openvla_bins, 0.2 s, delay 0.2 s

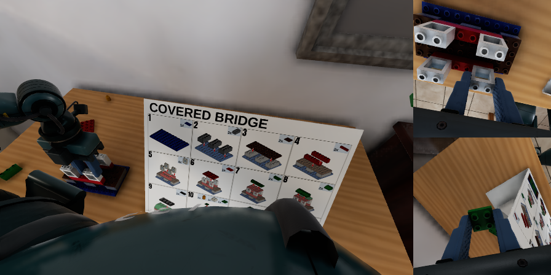R 342 -61 284, 0 63 78, -52 66 -54, 31. L -300 84 479, -2 72 69, 98 13 -11, 31. Base. Head 22 50. Camera 512, 0 -64 -77

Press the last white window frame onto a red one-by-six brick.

128 128 128 128 128 128 0 129 129 128 128 128 128 106 128 128 128 128 128
